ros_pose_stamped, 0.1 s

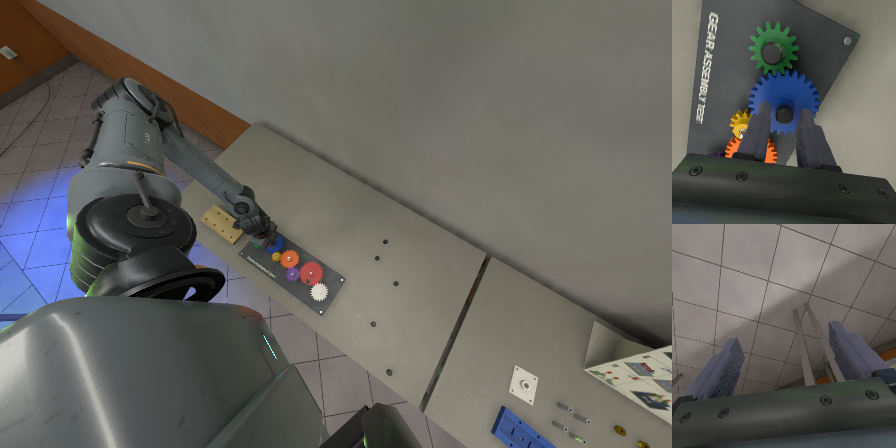R 20 -441 95, 0 0 -100, 0 100 0, 94. L 137 405 73, 0 0 -100, 85 52 0, 31. Base. Head 54 69. Camera 193 45 930, 21 29 -93, 81 -59 0
right_pose: {position: {x: 0.0200, y: -0.4407, z: 0.0953}, orientation: {x: 0.000, y: -1.000, z: 0.000, w: 0.000}}
right_gripper: {position: 0.0940}
left_pose: {position: {x: 0.1366, y: 0.4050, z: 0.0733}, orientation: {x: 0.489, y: 0.872, z: -0.001, w: 0.002}}
left_gripper: {position: 0.0306}
base: {forward: 0.0000, left: 0.0000, turn_left: 0.000}
head: {pan: 0.944, tilt: 1.201}

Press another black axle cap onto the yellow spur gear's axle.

right_pose: {position: {x: 0.0202, y: -0.4403, z: 0.0951}, orientation: {x: 0.000, y: -1.000, z: 0.000, w: 0.000}}
left_pose: {position: {x: 0.1527, y: 0.3906, z: 0.0904}, orientation: {x: 0.489, y: 0.872, z: -0.001, w: 0.002}}
base: {forward: 0.0001, left: 0.0001, turn_left: 0.000}
head: {pan: 0.941, tilt: 1.201}
